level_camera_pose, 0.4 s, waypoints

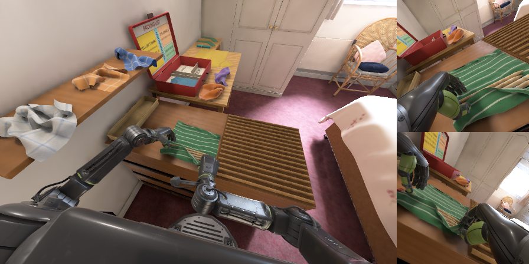R 23 564 278, -5 91 41, 28 -38 88, 0, tips 15 46 121, 21 56 125, 4 55 124, -12 52 122, -27 54 109. L -138 561 396, 24 97 0, -31 8 -95, 27, tips 15 -26 124, 21 -68 125, 4 -68 125, -13 -69 121, -28 -70 109. Base. Head 12 50. Camera 1309, 0 77 64, 100 0 0
R506641319495591541528462588000t500500500i500500500m500500500r500500500l500500500 L465640349524597500469508405027t500500500i500500500m500500500r500500500l500500500 B500500500 E500500

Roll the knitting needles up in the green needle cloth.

R506641320495591541528462588000t502511495i499491496m500499500l500501500 Li500501500m500501500 E499500
